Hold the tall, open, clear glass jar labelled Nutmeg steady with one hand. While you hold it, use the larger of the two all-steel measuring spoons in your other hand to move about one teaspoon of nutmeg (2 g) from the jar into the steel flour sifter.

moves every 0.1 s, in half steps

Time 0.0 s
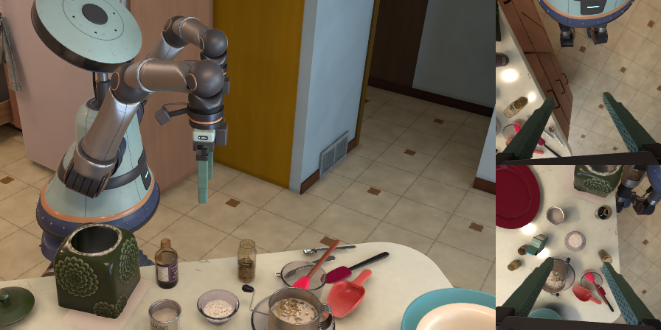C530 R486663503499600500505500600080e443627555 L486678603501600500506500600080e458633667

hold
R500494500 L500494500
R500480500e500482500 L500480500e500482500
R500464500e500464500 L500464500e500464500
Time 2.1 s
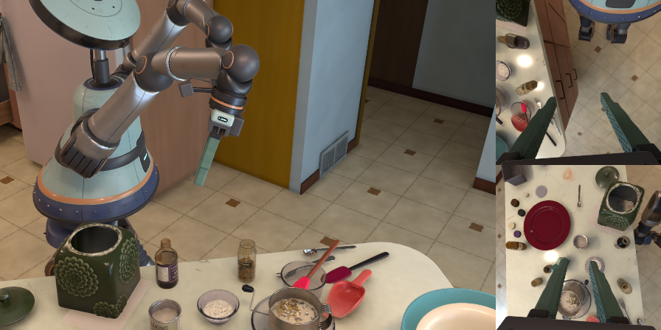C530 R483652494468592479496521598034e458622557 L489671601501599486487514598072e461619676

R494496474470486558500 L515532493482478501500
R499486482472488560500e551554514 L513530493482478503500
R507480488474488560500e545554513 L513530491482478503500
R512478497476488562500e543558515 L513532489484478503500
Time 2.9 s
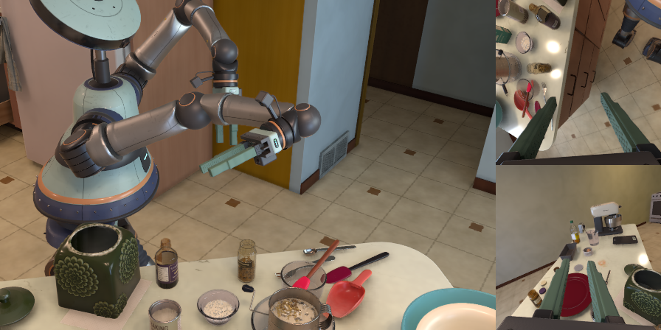C530 R488644491418514445450529582028e478648562 L496686597505592460453538580072e464621685

R534466532482504563500 L511528485481480507500
R537464539482510565500 L513530485481480507500
R539464543482516563500 L513528485483480509500
R539466545480522561500 L511528483483480509500
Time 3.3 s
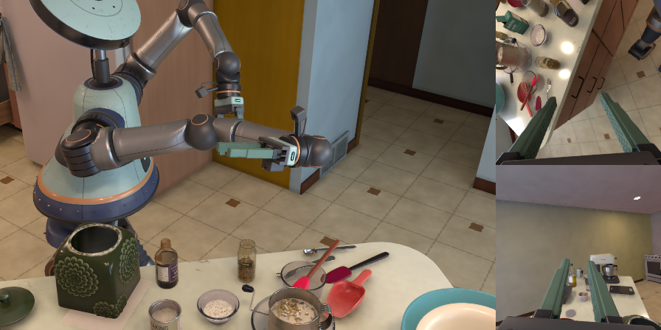C530 R496636499419467452446514583028e482662562 L498693594507586449440544566072e466623687

R541466549478528557500 L509526483481480509500
R541468551478534553500 L509526483481482509500
R539472551477540549500e502556466 L511526481481482511500
R538476553473544544500e499556460 L512526477481482511500e510510499
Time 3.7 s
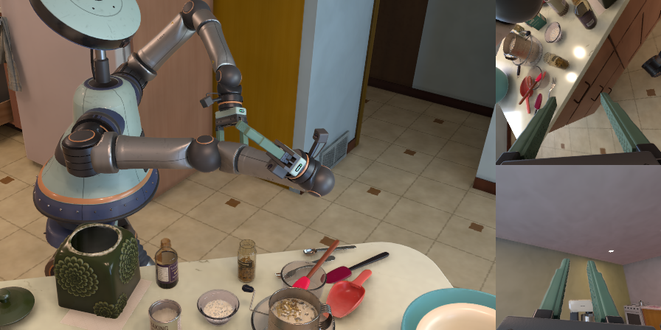C530 R504630508429435474459508591028e483674557 L500698590509580440430548553072e469626688

R542480553469546540500 L512526477481482511500e516518495
R542486553467548536500 L508526476481484513500e522524496
R542494553466550530500 L508526476481484513500e524526496
R546500553462550525500 L510524475481484513500e524528494
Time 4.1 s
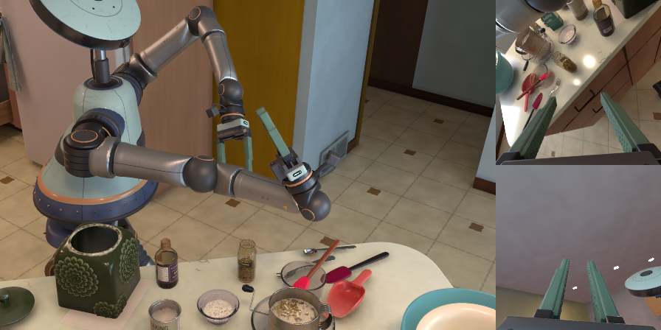C530 R514626521452415519493525596028e482681547 L503704585511570430418546534072e473631687

R547510549460550523500 L508522470481484513500
R547518545459550519500 L508522470481484515500
R553526548455548517500 L508524472479486515500
R553534542453544515500 L510522473479486515500
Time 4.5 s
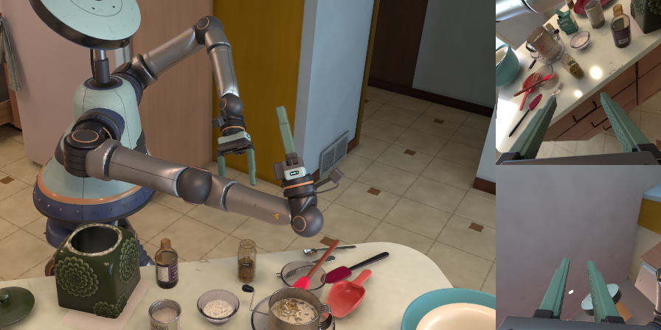C530 R525629532479421558520554582028e479682537 L504709579512561421411541518072e479638685

R555544542449544515500 L508520470481486515500
R557552540447540512500 L506520468481488515500
R559562540445538512500 L506522468481488517500
R561572540443534512500 L508522468479488517500
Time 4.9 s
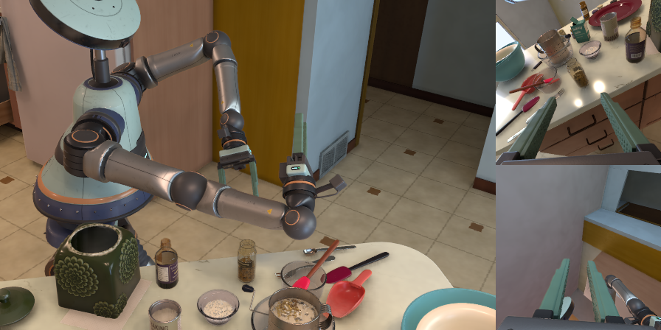C530 R536639539504445583532580551028e476682532 L506714573513551415406533505072e485649684

R563580542441530512500 L506520468479490517500
R563588542439526512500 L506520466481490517500
R561594546437522512500 L506520464481492517500
R559598548437518512500 L507522462479492517500
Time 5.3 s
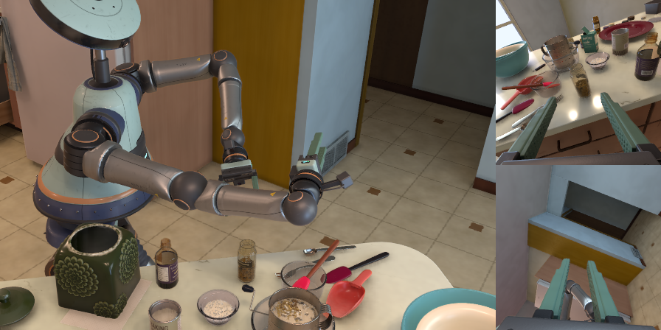C530 R551660550529494596529596498028e476681532 L507719564514539409402518493072e489665683

R557604550435514510500 L509526462479490519500
R553608550433512507500 L509532459481490517500
R547610547433510505500 L511538455483492515500
R543608545434506503500 L509542457487494511500
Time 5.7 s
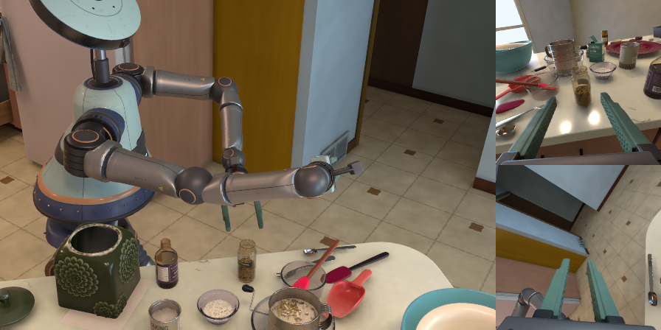C530 R562683560536541584520584450028e479681537 L509726555516528405401504485072e490686679

R539608543432504501500e515514551 L509544461491496507500
R534604534432502497500 L506538466
R528604528432498493500 L504532474498498502500
R525596516434496492500 L503518486
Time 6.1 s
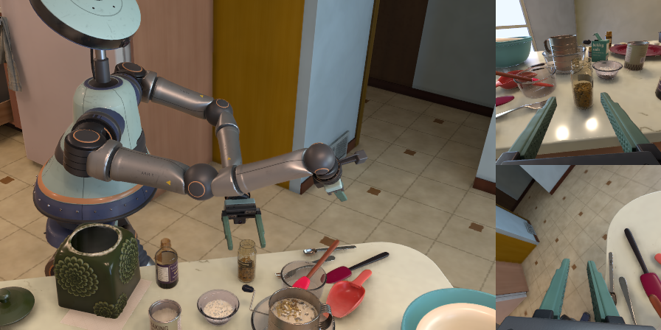C530 R570706568538576553520549415028e482685547 L511734548517524404401500483072e486700672

R522590507436494492500 L500506496500500500500
R518580497443494490500e501526512
R515574491453492491500e496528502
R509574489470494494500e494530498
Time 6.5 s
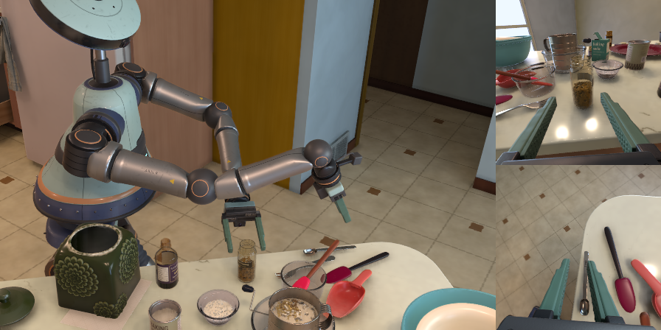C530 R574724568541589519527508404028e482691551 L511735547517524404401500483072e486701672

R504576496482498497500e492530493
R502564498
R500550498
R500524498
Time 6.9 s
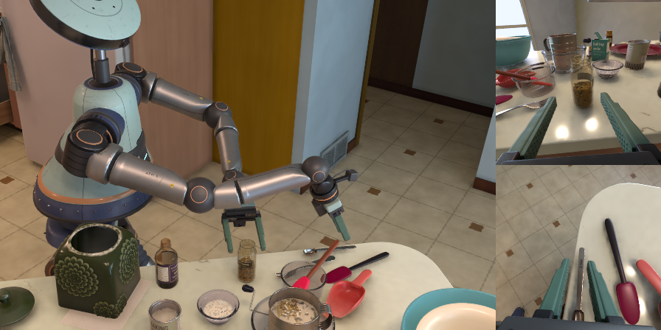C530 R575737567542590512528500404028e480697550 L511735547517524404401500483072e486701672

hold
hold
R500500500
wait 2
Re501490486
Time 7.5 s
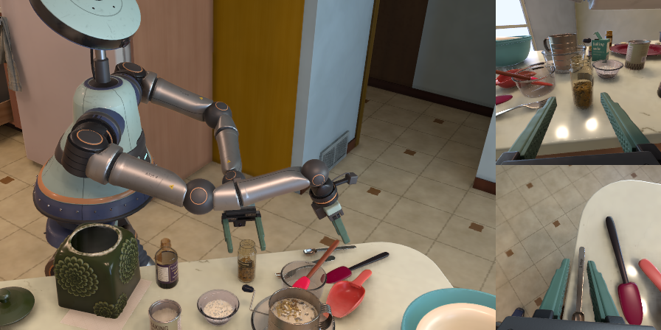C530 R574739567542590512528500404028e480698550 L511735547517524404401500483072e486701672

Re501480478
R500498498e500476476
Re501478482
Re501478484
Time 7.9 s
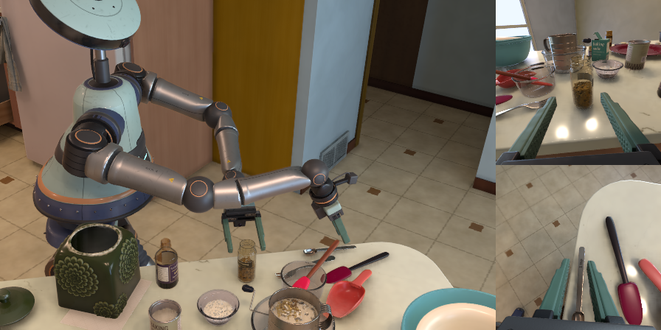C530 R575739567542590512528500404028e480693546 L511735547517524404401500483072e486701672

Re501474484
Re501474486
Re501474488
Re503474492
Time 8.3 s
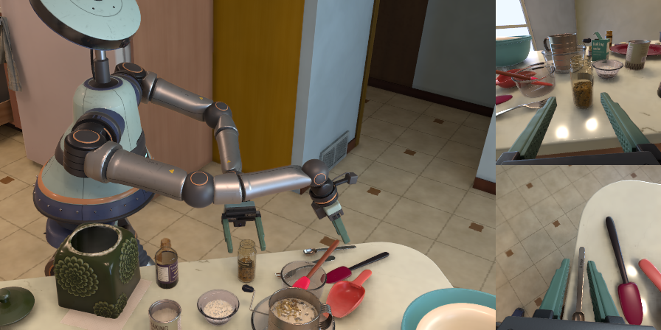C530 R575739568542590512528500404028e480688543 L511735547517524404401500483072e486701672

R500500498e501470492
Re500470494
Re502474498
Re502472500
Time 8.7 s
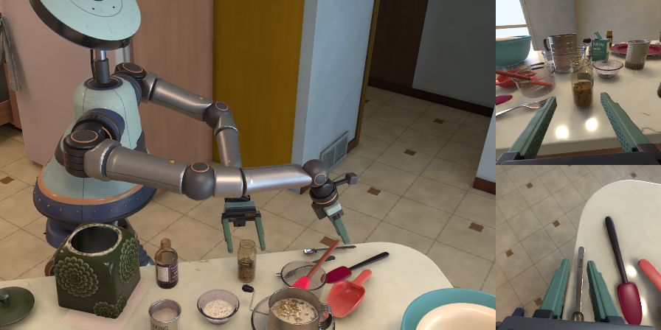C530 R575739567542590513528500404028e480682542 L511735547517524404401500483072e486701672

R500498500e500474500
R500498500e502474502 Le500498500
Re500472504
Re501474508 Le500500500
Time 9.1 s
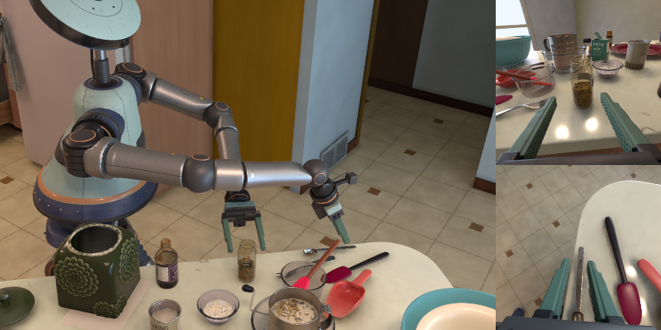C530 R574739568542590513528501404028e481677542 L511735547517524404401500483072e486701672

hold
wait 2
R500500498
hold
hold
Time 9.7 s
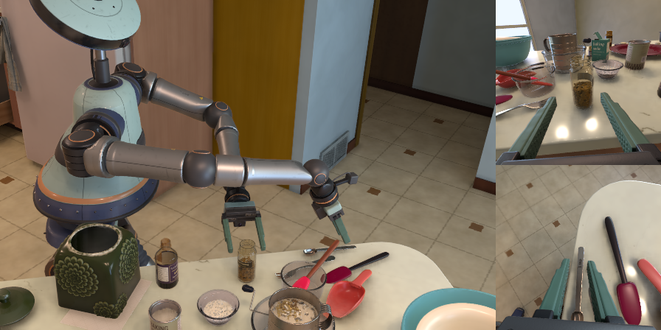C530 R574738567542590513528500404028e481674543 L511735547517524404401500483072e486701672

R498504498 L497498488
R492508493500498500500 L494498472
R489510491500496498500 L495500458
R491510489498496498500 L500504448500500500490
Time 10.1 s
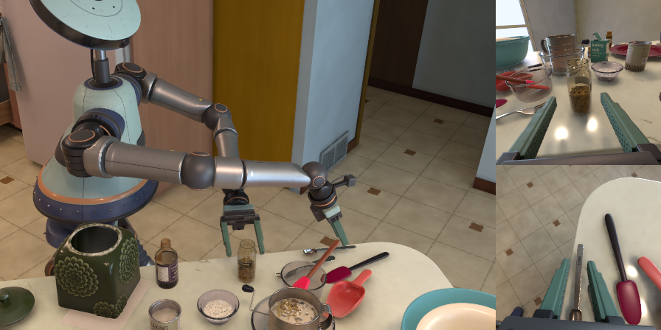C530 R573740566542590513530500404028e480674540 L510735542517524404401500483072e485701666

R492512493 L504508446
R494512498 L507512450
R496514498 L509512459
R500512498 L506508468
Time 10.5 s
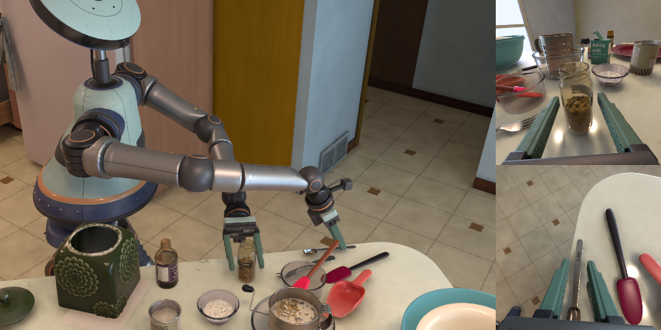C530 R572742565542590513531499405028e479674538 L511737531516524404401500483062e480706654

R500508500 L503504484
L502502494
L502500500
hold
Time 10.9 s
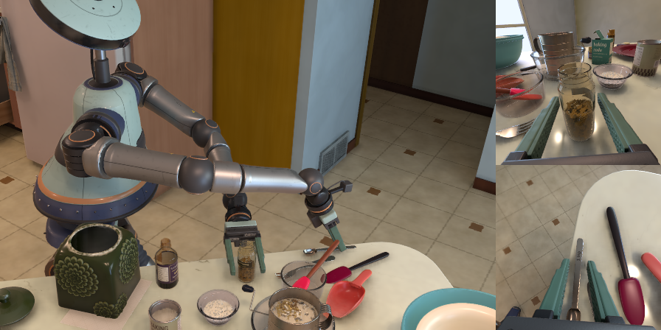C530 R572743565542590513531499405028e479675538 L511737529516524404401500483062e478707652

hold
R500504500
R500508500
R500512500
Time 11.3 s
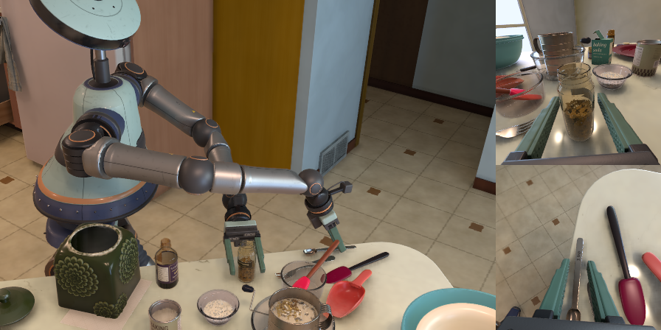C530 R572744565542590513531499405028e479675539 L511737529517524404401500483062e478707652

R500510500
R500510500
R500510500
R500510500
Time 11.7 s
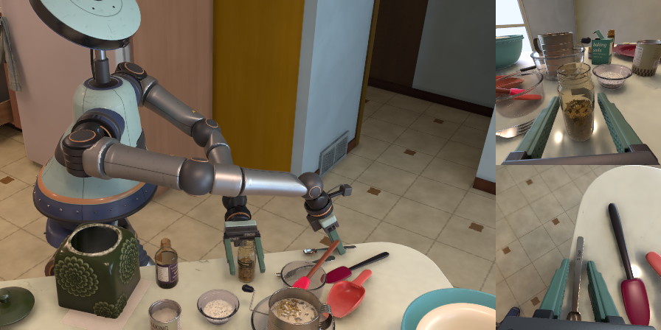C530 R572746565542590513531499405028e479676539 L511737529517524404401500483062e478707652

R500500500
hold
hold
hold
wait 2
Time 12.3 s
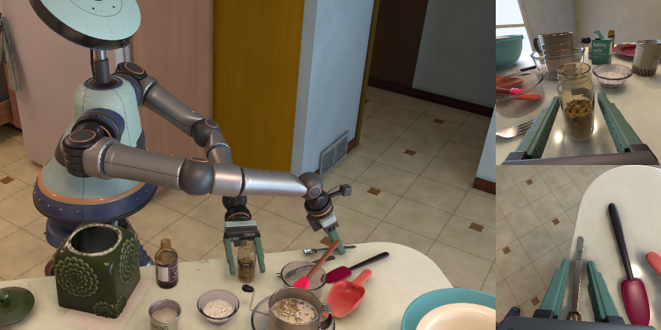C530 R572746565542590513531499405028e479676539 L511737529517524404401500483062e478707652

R502500500500500500472 L500500500500500500460
R502500500502498502500 L500500500500500500460
L500500500500500500460
L500500500500500500460
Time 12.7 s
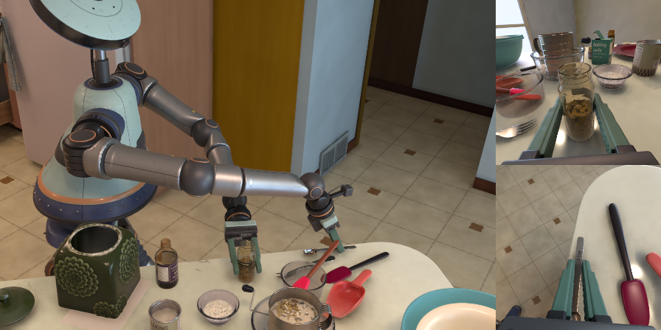C530 R572746565541590514531500405011e480677539 L511737529517524404401500483044e478707652

L500500500500500500490
L500500500500500500490
L500498500500500500490
L500486506
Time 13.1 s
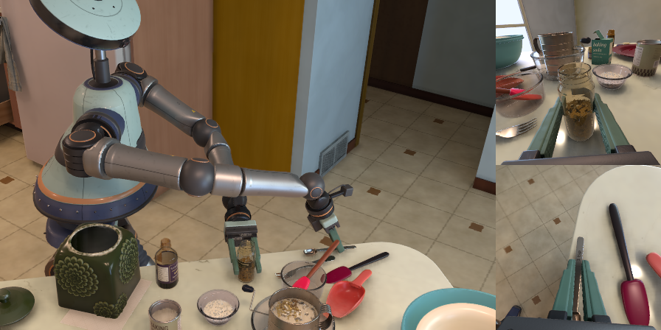C530 R572746565541590514531500405010e480677539 L511737529516524404401500483044e478707652

R500498500 L497472518
R498486500 L489466543498500504500
R494474498 L482468563497498510500
R480478493 L476474558495496520500
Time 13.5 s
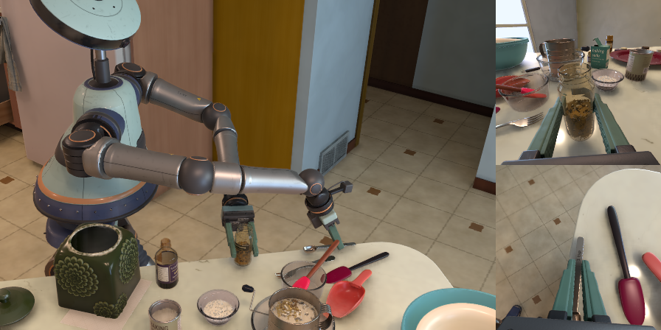C530 R571743565541590514531500405010e479675538 L509730539517524404402495481044e485698662

R465486490 L473480542490494527500
R455494487 L474484528490494531500
R453498487 L476486522490494529500
R449500484 L476486522490494529500
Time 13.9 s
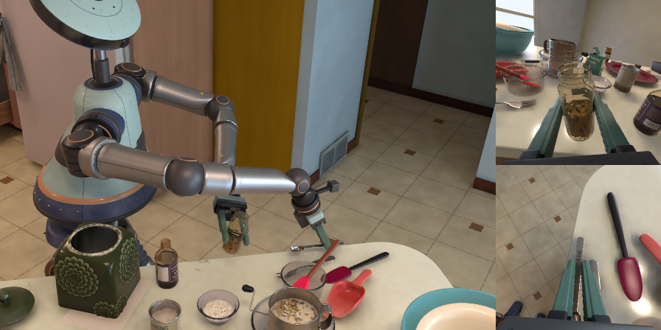C530 R561742562542590514531500405010e474670528 L503727546517520404407471478044e488695671

R449500484 L477486520488494531500
R449502486 L479486521488494529500
R451502487 L476488522490492529500
R451500487 L476486522490492529500
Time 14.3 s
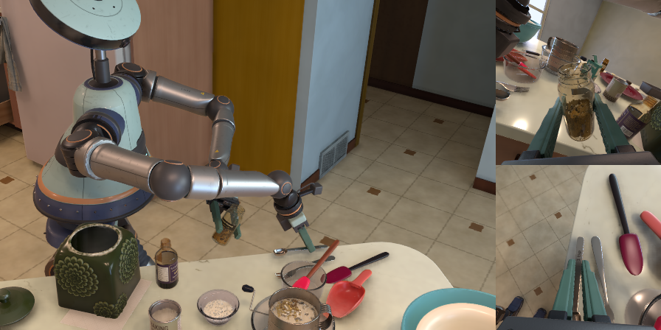C530 R551742559542590514531500405010e467667518 L498724550518517403417450476044e487698677

R451500487 L477486520490494531500
R449502486 L477488520490494531500
R451500487e466484470 L478488523490494529500
R451500485e468490472 L476486522488494529500
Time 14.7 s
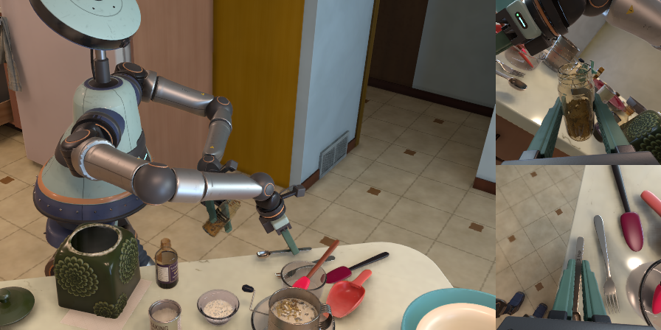C530 R540742557542590514531500405010e460664511 L493722555519513403432430477044e486701683

R455502487e470496474 L478488523490492529500
R467510490 L479488521490492531500
R480516495 L477486520490494531500
R490520497 L476488522490494529500
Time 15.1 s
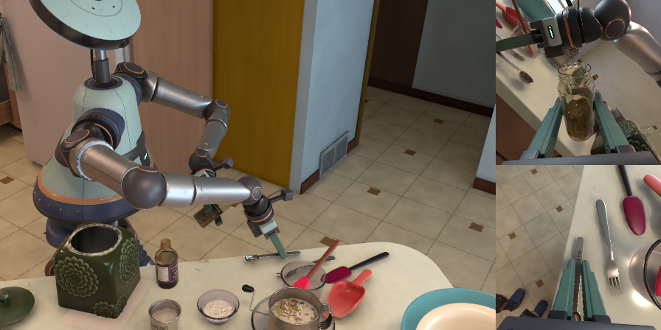C530 R533744555542590514532500405010e455664507 L488719560522511403452415479044e484706688

R496518500500500500516 L481488521490494527500
R498512500 L483492517490494523500
L487492511493496516500
L494496506497498508500
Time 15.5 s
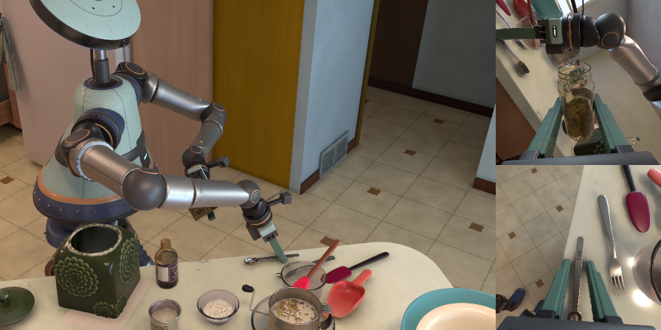C530 R533746555542590514531501405025e455665507 L485717563524509403466408483044e481711691

R502500498500500502500
R504500498497502508500 L500500500
R504498500495502514500
R504496502490500523500
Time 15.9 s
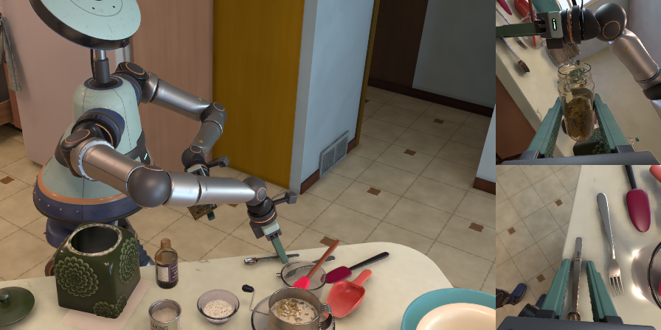C530 R533746555535593512531500405026e457665509 L485717563524509403466407483044e481711692

R504496502490500529500
R506498502490500533500
R506500502488500535500
R506500502488500535500
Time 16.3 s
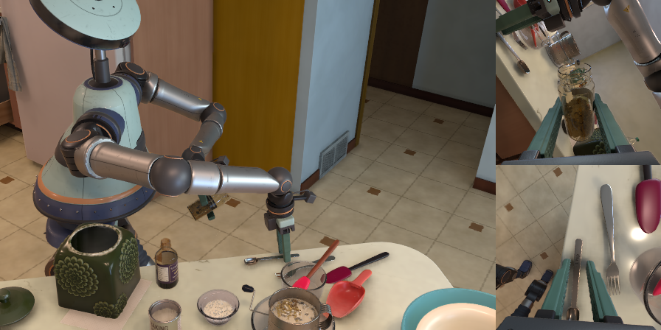C530 R535745555510599504531500405026e467664519 L485717563524509403466408483044e481711692

R506500502488500535500
R504500502488500535500
R504498502490500531500
R504496502492500524500
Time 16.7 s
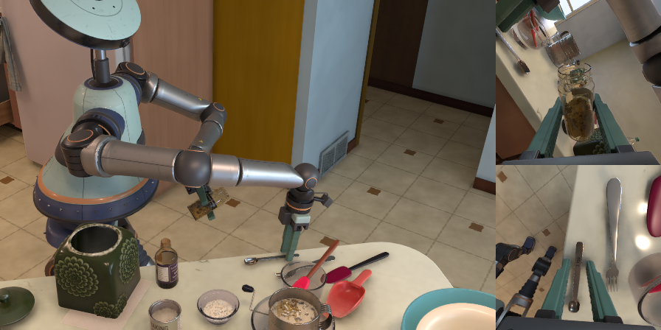C530 R536745556485599496531501405026e478669535 L485717563524509403466408483044e481711692

R504496500495500514500
R502498498496500506500
R500500498498500502500
hold
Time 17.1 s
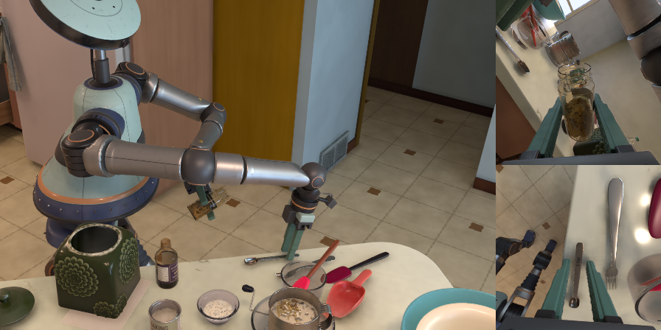C530 R536745555480598494531501405026e480671542 L485717563524509403466408483044e481711692

R502500500
hold
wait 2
R500504502
R502508502
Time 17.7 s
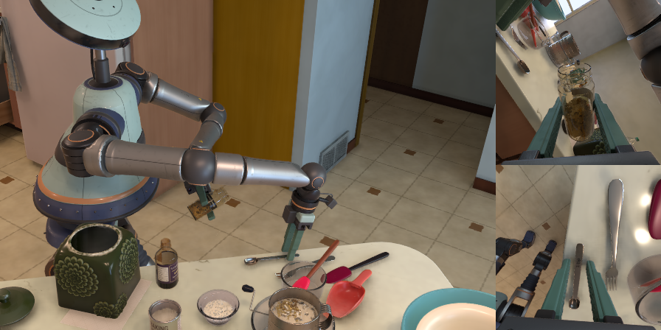C530 R536745556480598494531500405026e480672542 L485717563524509403466408483044e481711692

R502510502
R502510500
R500510500
R500500500
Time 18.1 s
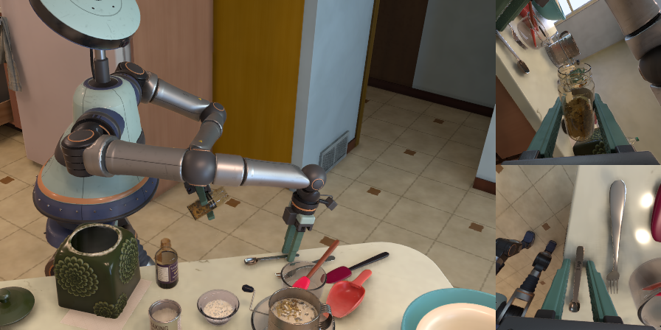C530 R536747556480598494531500405025e481673543 L485717563524509403466408483044e481711692

hold
hold
hold
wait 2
R500500500500498500474
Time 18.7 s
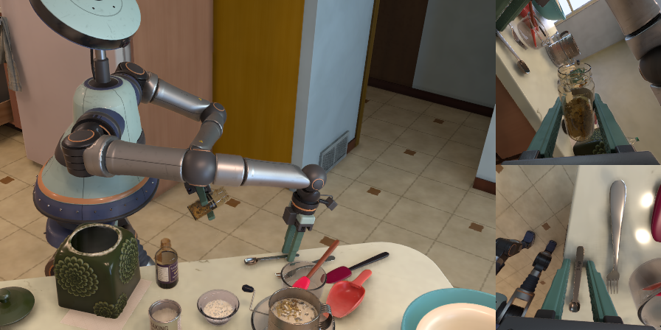C530 R536747556480598494531500405026e481673543 L485717563524509403466408483044e481711692

hold
R500498500
hold
hold
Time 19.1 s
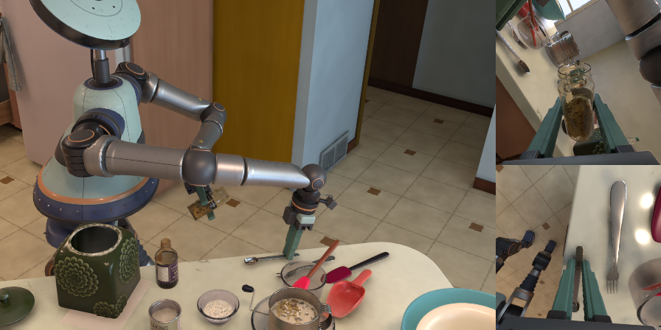C530 R536747556480598494532501405010e481672543 L485717563524509403466408483044e481711692

R498498500
R498482500
R500462500
R500440504
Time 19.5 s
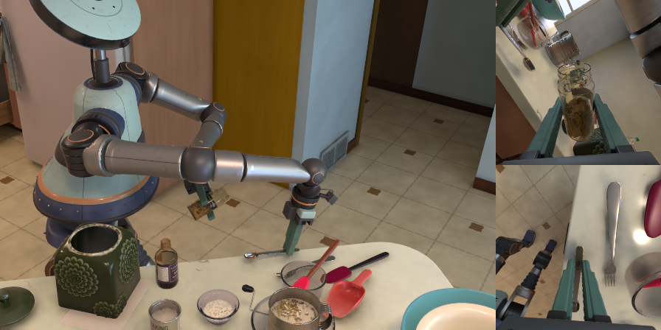C530 R536741556480598494532500405010e480670542 L485717563524509403466408483044e481711692

R499422508500498498500
R500412522502496494500
R497410540505494490500
R496414556505490486500
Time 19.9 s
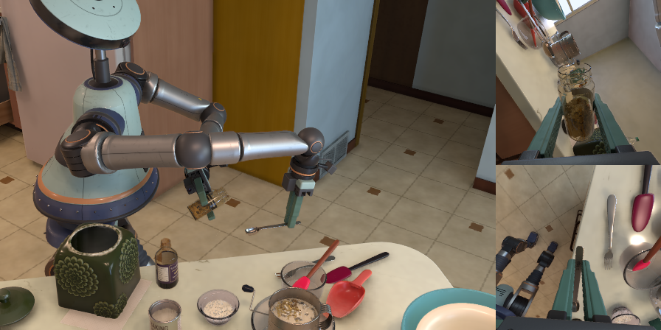C530 R536722562487599495535500407010e478660541 L485717563524509403466408483044e481711692

R498418564507488482500
R497422568509488483500
R495424570509488483500
R483436575509490481500
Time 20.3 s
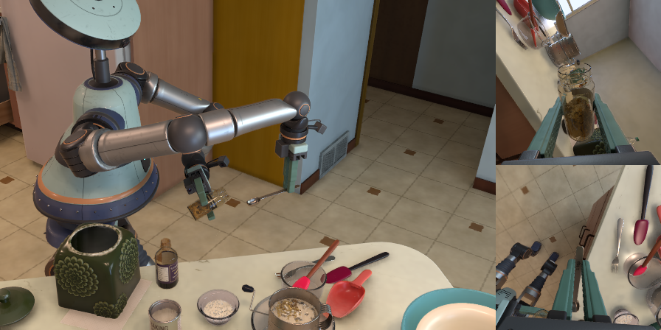C530 R535705577501600500544500410010e474650540 L485717563524509403466408483044e481711692

R469448576509494479500e473456484
R457468565511498481500e470462476
R450482553509500485500
R456498527507500490500
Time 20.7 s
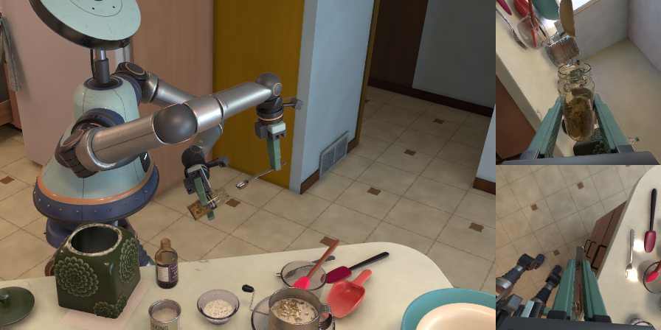C530 R526699591515599507545499411010e468642536 L485717563524509403466408483044e481711692

R466506504
R482508495
hold
R500500500
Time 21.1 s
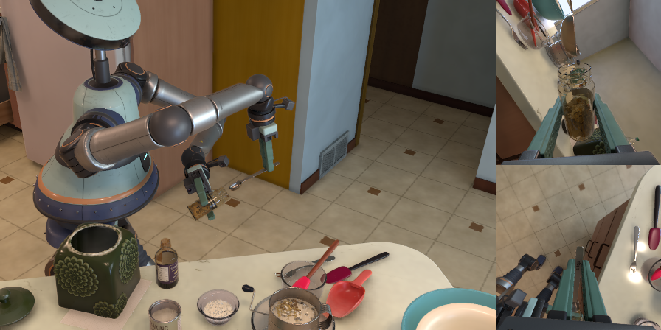C530 R523700590515599508545500411010e466641532 L485717563524509403466408483044e481711692

hold
R498500500
R488506493
R479510485
R469514480
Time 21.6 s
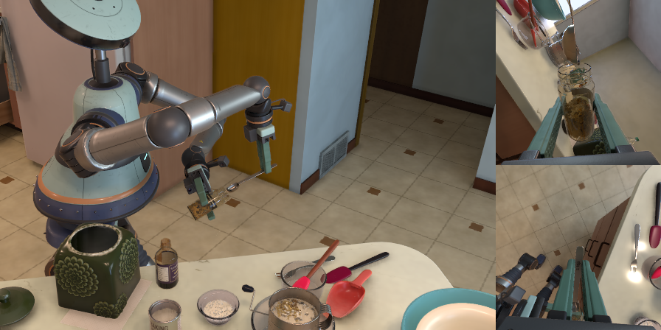C530 R521701589515599508546500411010e465642530 L485717563524509403466408483044e481711692

R461518479
R461520479
R467518482
R473514486
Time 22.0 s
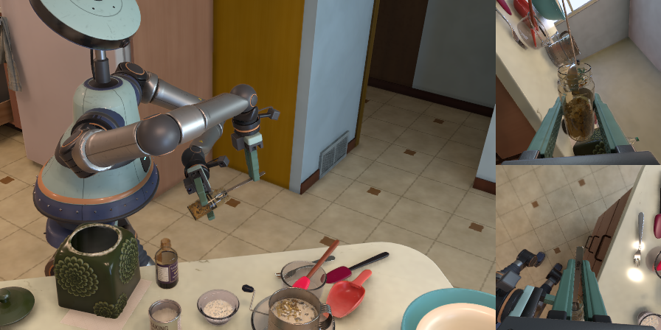C530 R513705585515598508546500411010e461643523 L485717563524509403466408483044e481711692

R475514486
R477512488
R477512488
R477514488
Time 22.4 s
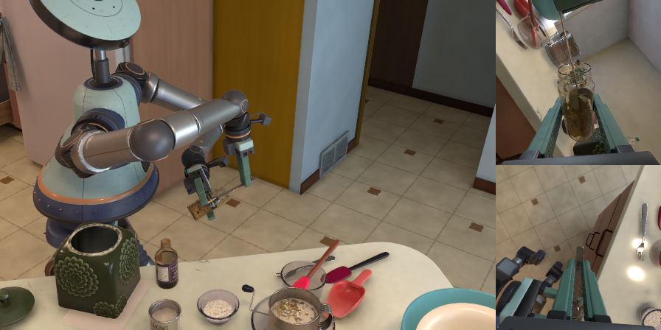C530 R507708582515598508546500411010e458644519 L485717563524509403466408483044e481711692

R477514488
R479512489
R483510491
R492504497498500502500
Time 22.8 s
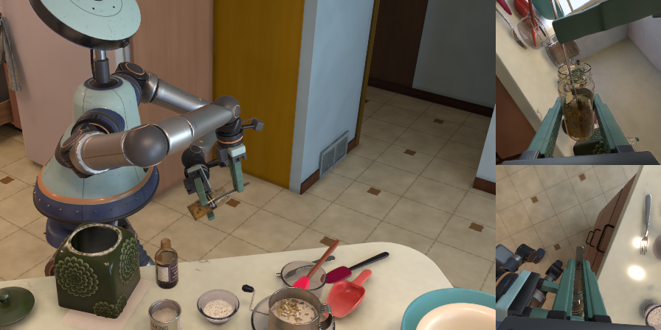C530 R503710580515599508546500411010e455645516 L485717563524509403466408483044e481711692

R504496502498500504500
R514494507498500506500
R517494509498500506500
R519494511498500504500
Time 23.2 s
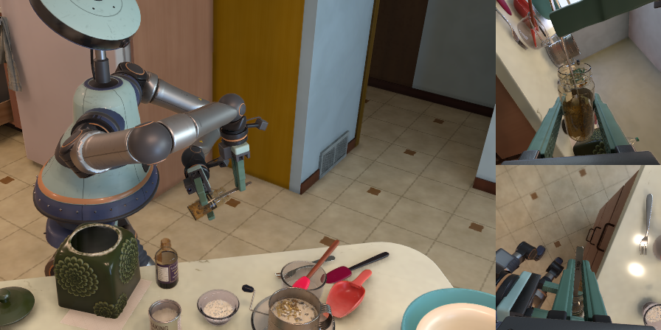C530 R505709581512599506545500411010e458644519 L485717563524509403466408483044e481711692

R521494511498500502500
R523494512498500502500e516490525
R521494511498500504500
R521494511
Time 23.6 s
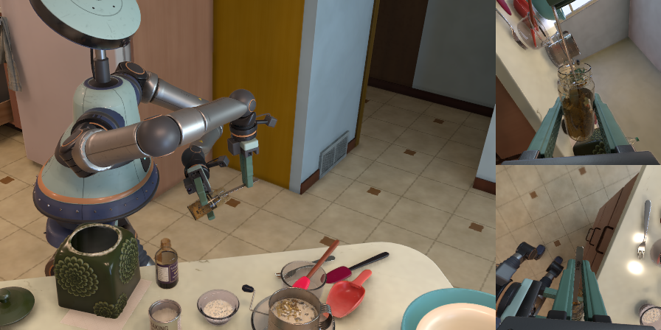C530 R510708583509599504545500411010e462643524 L485717563524509403466408483044e481711692

R517496509500500502500
R510498505500500502500
R504498502
hold
